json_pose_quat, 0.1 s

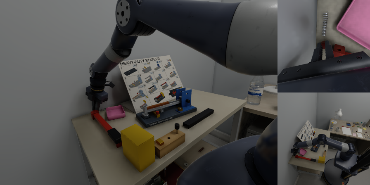R 717 287 30, 26 22 -94, -72 -60 -34, 12. Camera 24 268 318, 90 -31 -31, -35 -93 -8
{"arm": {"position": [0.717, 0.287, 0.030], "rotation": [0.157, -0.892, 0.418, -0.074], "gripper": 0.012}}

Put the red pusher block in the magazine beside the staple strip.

{"arm": {"position": [0.713, 0.278, 0.068], "rotation": [0.156, -0.890, 0.422, -0.074], "gripper": 0.000}}
